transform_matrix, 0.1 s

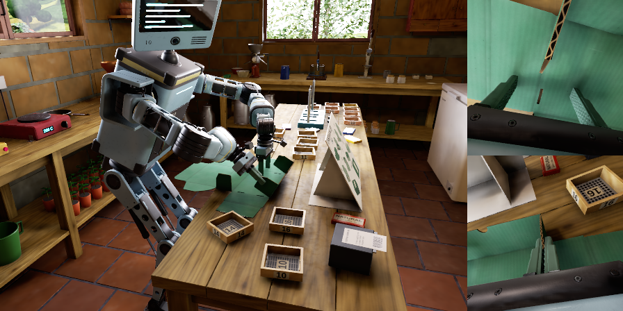R 518 -138 835, 75 -13 -65, -17 -99 0, 2. L 486 103 776, 1 0 -100, -15 -99 0, 90. Base. Camera 714 -1303 1406, -24 90 -37, 97 25 -2
right matrix: 0.640 -0.172 0.749 0.518 -0.114 -0.985 -0.129 -0.138 0.760 -0.003 -0.650 0.835; gripper: 0.002
left matrix: 0.988 -0.152 0.008 0.486 -0.152 -0.988 -0.004 0.103 0.008 0.003 -1.000 0.776; gripper: 0.090
base: 0.000 0.000 0.000

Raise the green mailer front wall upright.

right matrix: 0.576 -0.171 0.799 0.512 -0.115 -0.985 -0.128 -0.133 0.809 -0.018 -0.588 0.834; gripper: 0.000
left matrix: 0.989 -0.146 0.004 0.486 -0.146 -0.989 -0.001 0.105 0.004 0.001 -1.000 0.771
